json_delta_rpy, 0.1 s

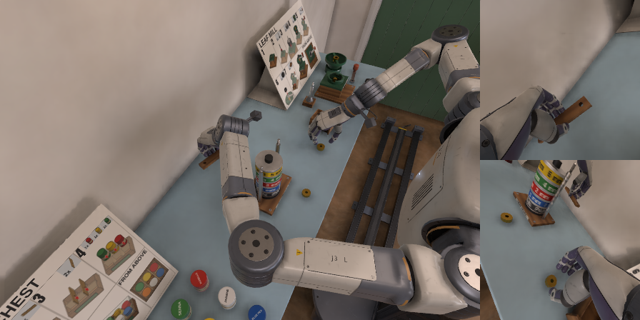R 404 -211 901, 0 1 -100, 87 50 0, 39, tips 15 20 124, 21 74 125, 4 75 125, -13 75 122, -27 77 109. L 682 49 954, 1 0 -100, -94 34 -1, 18, tips 16 -29 124, 21 -63 126, 4 -62 125, -13 -62 122, -28 -57 109. Base. Camera 311 505 1657, 33 -52 -79, -87 -50 -3

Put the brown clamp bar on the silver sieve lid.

{"left": {"position": {"x": -17.6, "y": 1.1, "z": 13.7}, "rotation": {"roll": 0.4, "pitch": 0.0, "yaw": 1.3}, "grip": 0.04}}
